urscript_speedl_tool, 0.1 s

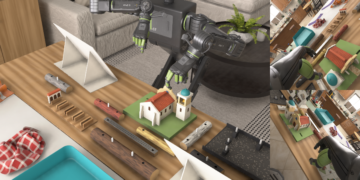R 44 811 1553, -1 100 -1, -31 -1 -95, 22, tips 15 21 124, 15 73 125, 6 43 74, -10 40 66, -21 39 60. L 184 789 1180, 0 100 0, 88 0 48, 69, tips 15 -5 124, 23 -89 125, 6 -89 125, -10 -40 66, -22 -39 60. Base. Camera 1789, 0 57 82, 100 0 0

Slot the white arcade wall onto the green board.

speedl(in_tool([-0.005, -0.005, -0.002, 0.00, 0.00, 0.00]), a=5) # right
rq_move(197) # right
set_thumb([0.000, 0.000, 0.000]) # right
set_index([0.000, 0.000, 0.000]) # right
set_middle([0.000, 0.000, 0.000]) # right
set_ring([0.000, 0.000, 0.000]) # right
set_little([0.000, 0.000, 0.000]) # right
speedl(in_tool([0.007, 0.001, -0.005, 0.00, 0.00, 0.00]), a=5) # left
rq_move(71) # left
set_thumb([0.000, 0.000, 0.000]) # left
set_index([0.000, 0.000, 0.000]) # left
set_middle([0.000, 0.000, 0.000]) # left
set_ring([0.000, 0.000, 0.000]) # left
set_little([0.000, 0.000, 0.000]) # left
set_base([0.046, -0.019, -0.45])
